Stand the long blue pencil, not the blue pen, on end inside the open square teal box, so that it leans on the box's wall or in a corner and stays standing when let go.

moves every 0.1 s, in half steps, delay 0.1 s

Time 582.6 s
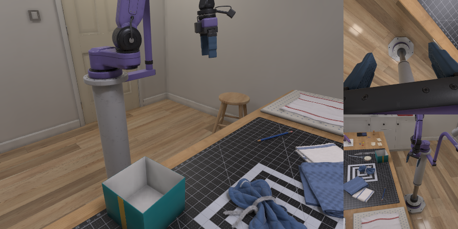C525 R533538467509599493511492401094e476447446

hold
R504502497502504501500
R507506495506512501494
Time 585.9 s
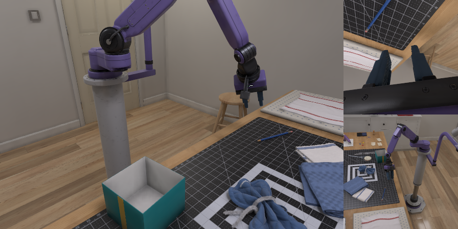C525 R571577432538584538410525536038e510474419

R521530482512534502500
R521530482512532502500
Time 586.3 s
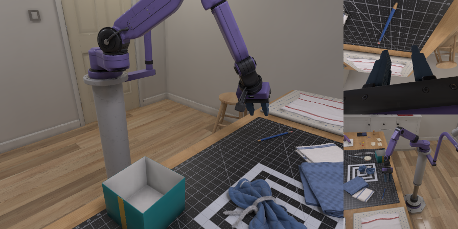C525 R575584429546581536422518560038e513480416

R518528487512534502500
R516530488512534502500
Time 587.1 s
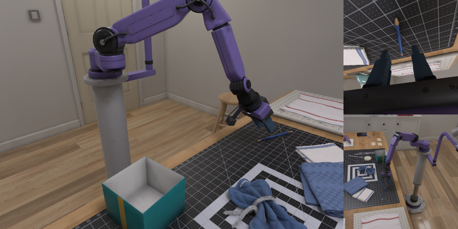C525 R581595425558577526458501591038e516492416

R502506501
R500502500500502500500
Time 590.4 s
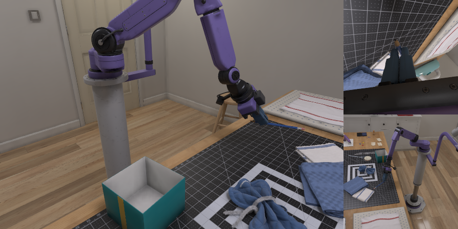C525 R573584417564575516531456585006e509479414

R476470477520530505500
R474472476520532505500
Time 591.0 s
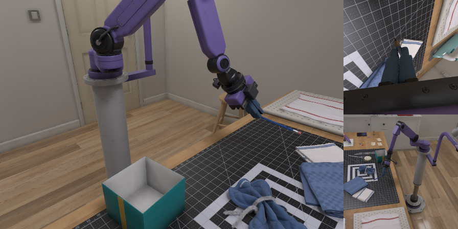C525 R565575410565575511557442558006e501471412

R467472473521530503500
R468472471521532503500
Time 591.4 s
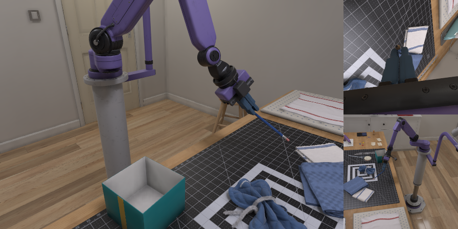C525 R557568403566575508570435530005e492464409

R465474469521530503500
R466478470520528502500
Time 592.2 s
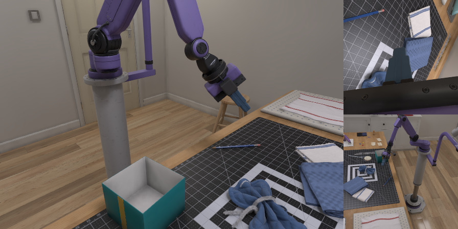C525 R550564397567574505574433499000e486460407

R490516513522522501538
R488518514524526502500
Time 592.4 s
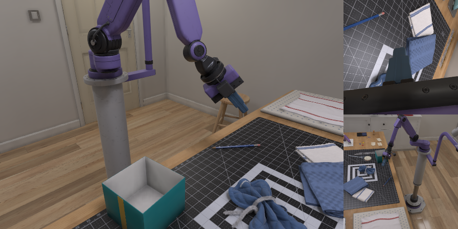C525 R549566399567574506574434487021e487461407

R489518512524526502500
R488522514522526501500
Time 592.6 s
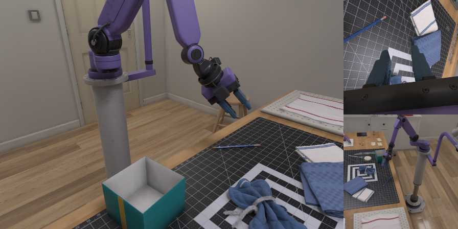C525 R547568400567574506573437474038e489462407

R487522516522526501500
R486524517524526502500
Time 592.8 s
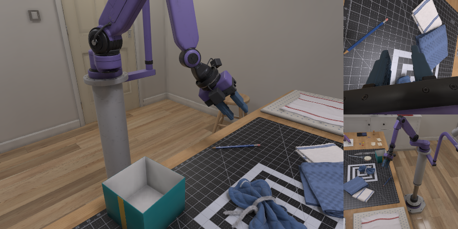C525 R546570401567574505570439464038e490463407

R487526516524526502500
R487526516524526502500
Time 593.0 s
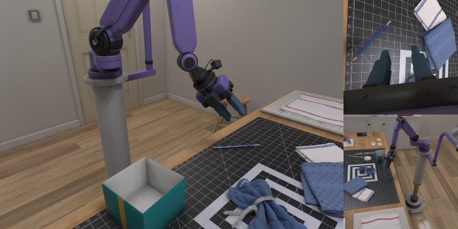C525 R544573403567574505565444449038e493465407

R487526516524524502500
R487528516522524501500
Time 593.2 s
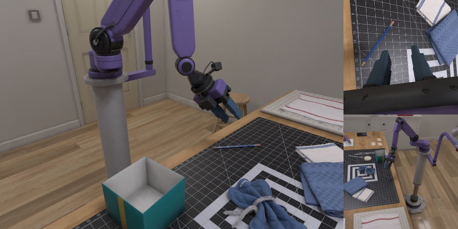C525 R543576405567574506560450438038e495467406

R487528516522526501500
R487528516524526502500
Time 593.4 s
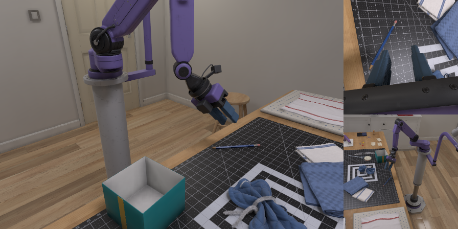C525 R541579407567574505554456428038e498470406

R489530515524526502500
R490530513524526502500
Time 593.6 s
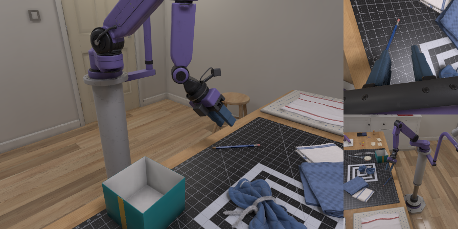C525 R540583409567574506546464419038e501473406

R491530511524526502500
R491532511524526502500
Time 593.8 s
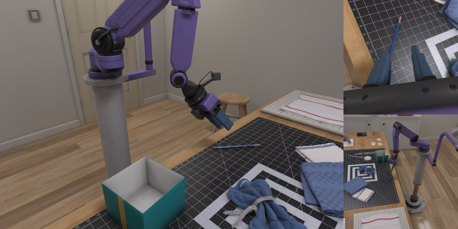C525 R539586410567574506538472412038e504476405

R494532510522526501500
R497530510522526501500
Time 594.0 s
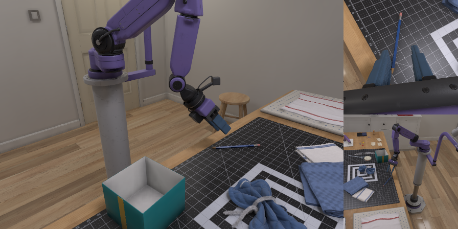C525 R538590411568574505529480406038e507481405

R499530506522524501500
R502526505521522500500
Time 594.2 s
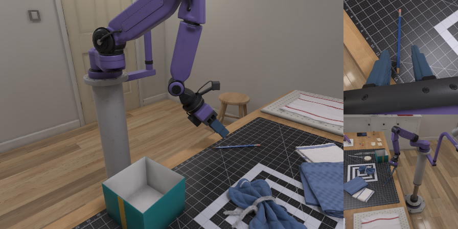C525 R538593412568573505519489403038e510484405

R503522504518518501500
R502516501513514501500
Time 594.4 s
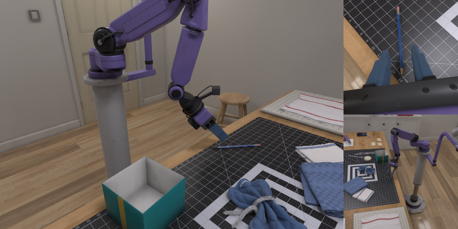C525 R539595412568573505512496401038e512487405

R502510501509510500500
R502504501
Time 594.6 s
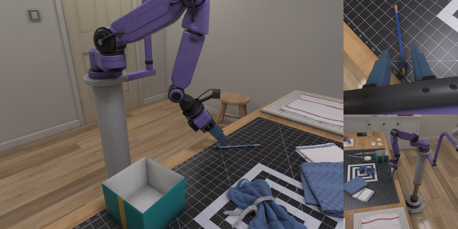C525 R539597412568573505508500400038e512489405

R500502500
hold
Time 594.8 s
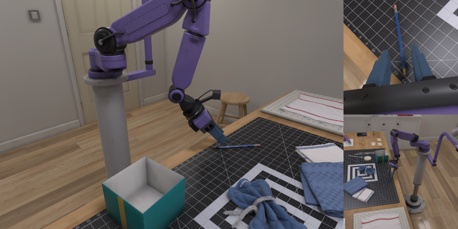C525 R539597412568573505508500400038e513489405

hold
R504516500500500500494
R506530501500500500485
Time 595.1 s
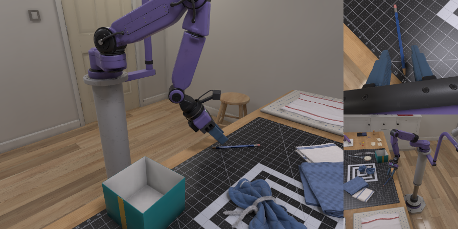C525 R539597412568573505508500400038e513491405

R506532501
R503528502499500502483
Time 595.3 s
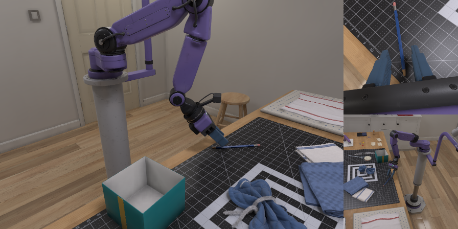C525 R540601413568573505508500400038e515494404

R502518501
R500510500500500500500
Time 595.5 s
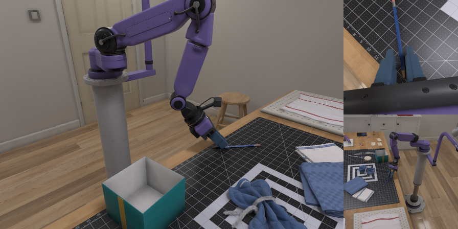C525 R540604413568573505508500400021e516497405

hold
R500502500
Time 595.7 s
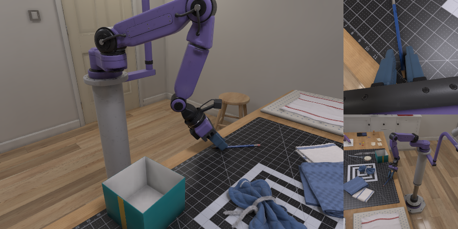C525 R540605413568573505508500400021e516497404

R502500501500500500479
hold
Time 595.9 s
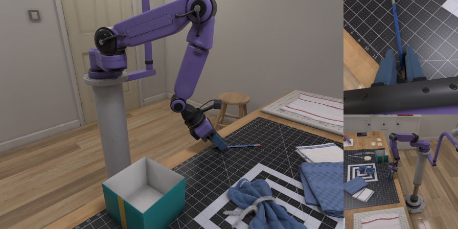C525 R540605413568573505508500400008e516497404

R500500500
hold
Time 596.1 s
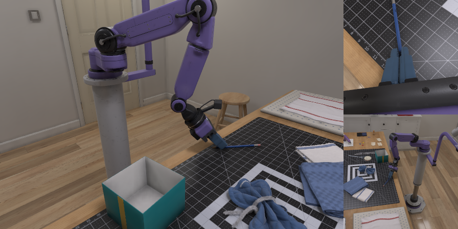C525 R540605413568573505508500400005e516497404

hold
hold
R497482498497498505500
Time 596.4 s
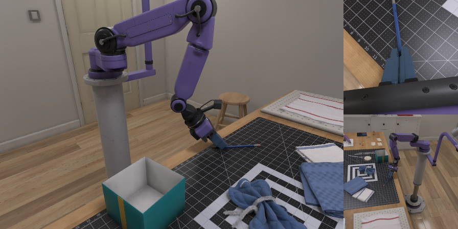C525 R540605413568573505508500400005e516497404

R493464496492494509500
R487452490486490517500
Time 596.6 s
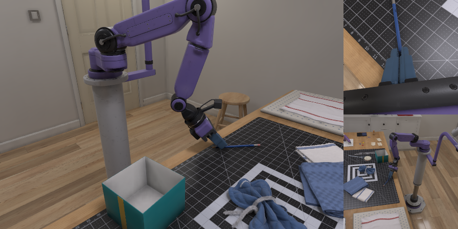C525 R540602412566575505509498400005e514491405

R479448484483486522500
R473446478481484526500
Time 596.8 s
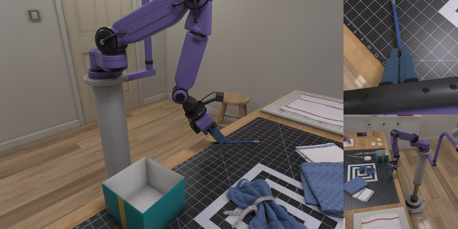C525 R538597411560580503514493401005e510481407

R469446474481484526500
R464446471481484526500
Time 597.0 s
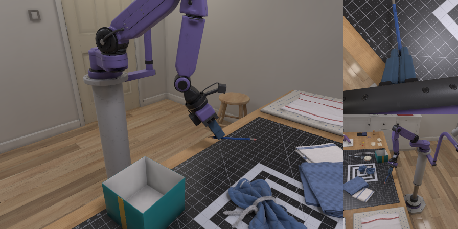C525 R535590409552586500521488403005e504472409

R461446467481486526500
R459450466482486524500
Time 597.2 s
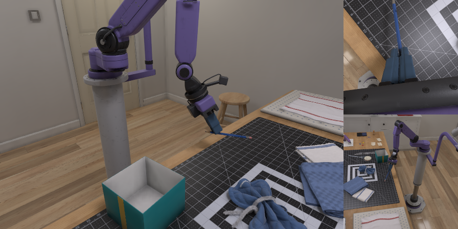C525 R530584405543590497528483406005e497464411

R460452464483486522500
R462458465485488519500
